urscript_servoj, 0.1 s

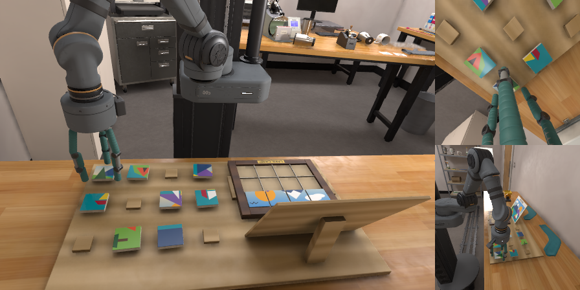R joints 17 37 30 121 -8 33 -152, 392 -303 39, 0 0 -100, 100 -2 0, 72. Torso joints 736. Base. Camera 931 -130 483, -81 16 -56, 14 99 8
servoj([0.2982, 0.6542, 0.5302, 2.1204, -0.1478, 0.5759, -2.6484])
rq_move(111)
set_torso([0.736])
set_base([0.000, 0.000, 0.0000])

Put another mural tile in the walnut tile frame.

rq_move(159)
